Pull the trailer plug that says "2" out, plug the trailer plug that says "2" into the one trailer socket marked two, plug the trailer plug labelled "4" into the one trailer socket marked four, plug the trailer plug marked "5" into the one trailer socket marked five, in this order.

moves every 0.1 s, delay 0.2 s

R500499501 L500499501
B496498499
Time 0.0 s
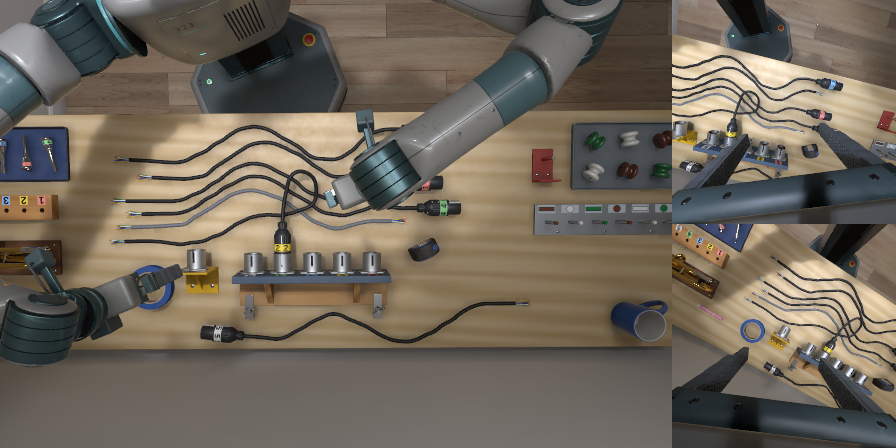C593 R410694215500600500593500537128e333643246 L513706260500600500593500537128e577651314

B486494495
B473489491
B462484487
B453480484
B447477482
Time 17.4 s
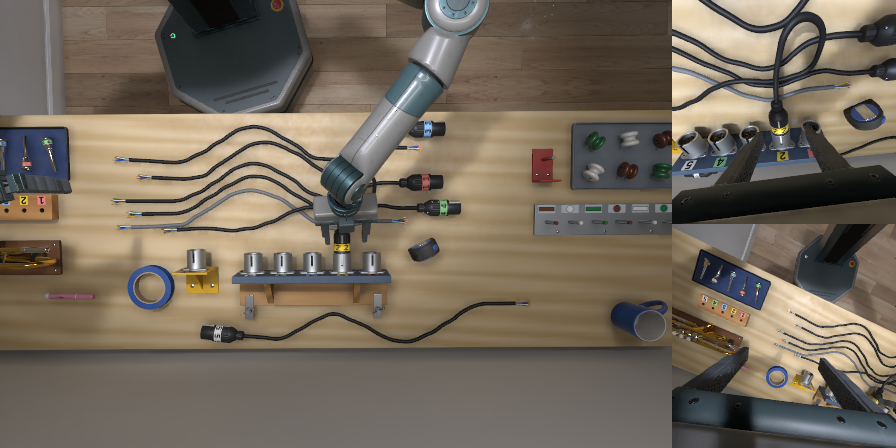C593 R361694254500600500596500527128e287643293 L505756230504588453599501511075e548685334

L534493509498477500500
L533496510498477500500
L533497510498477501500
L533498510498477501500e501496502
L533499510499476501500e499497499
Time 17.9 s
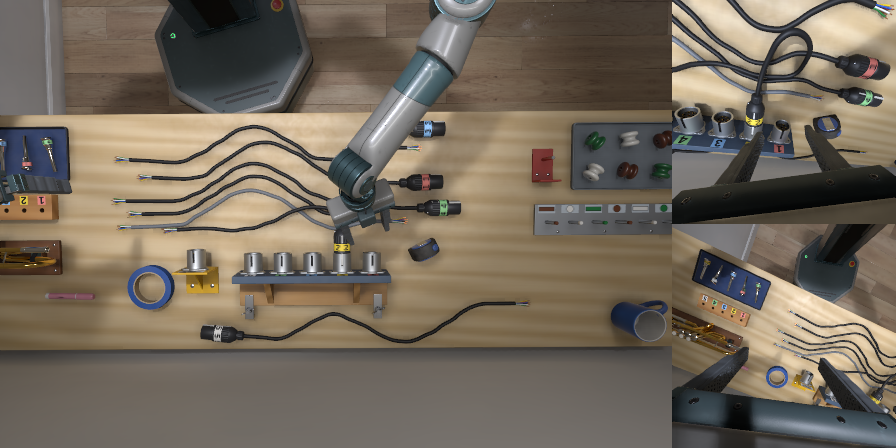C593 R362694254500600500596500527128e287643293 L519752234519587454590503543075e550684337

L533499510499476500500
L533499510499476500500
L533499510498477500500
L532499511498477500500
L532499511498477501500
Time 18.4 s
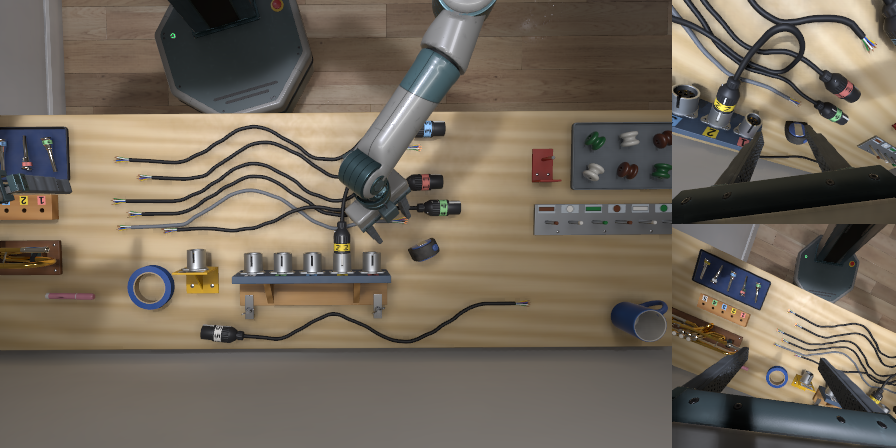C593 R362694254500600500596500527128e287643293 L533752238532587462571505571075e551683338

L532499511498476501500
L532500511499476500500
L531502511499477500500
L531505512499477500500
L531508512498477500500
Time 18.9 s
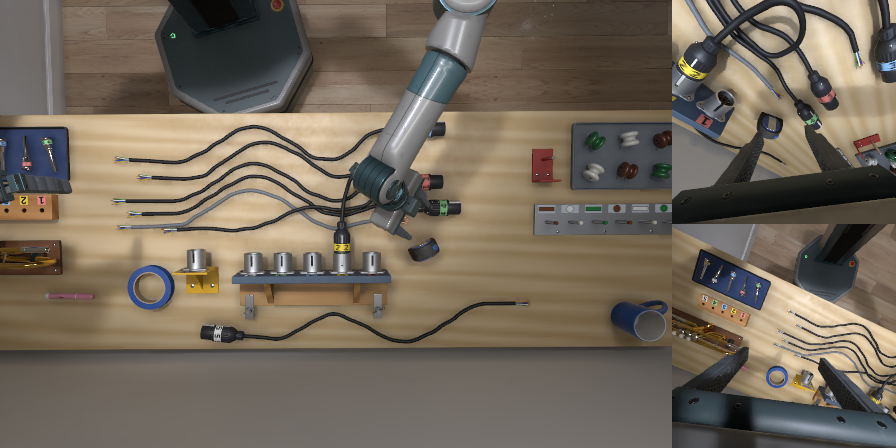C593 R362694254500600500596500527128e287643293 L547753242544586474540508591075e551684338

L531513512498477500500
L528520511498479500500
L524528509499481500500
L518530507499486500500
L513526505499490500500
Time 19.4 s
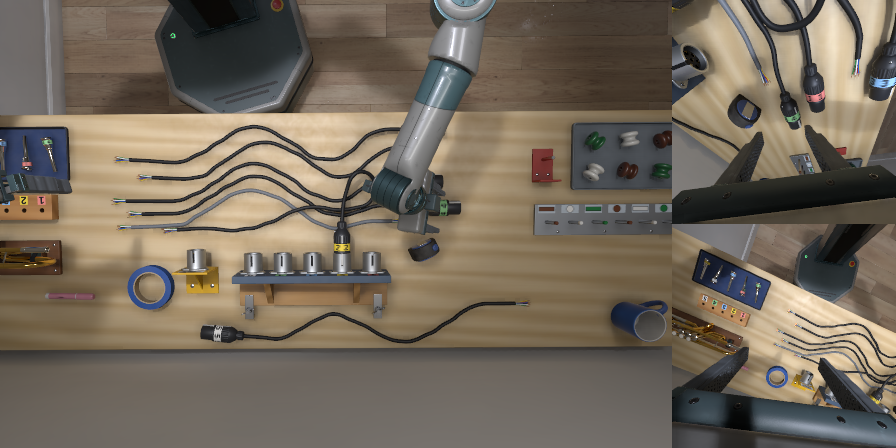C593 R362694254500600500596500527128e287643293 L560760246549586487509510599075e550689336

L508518504
hold
hold
hold
L499500501500500500473
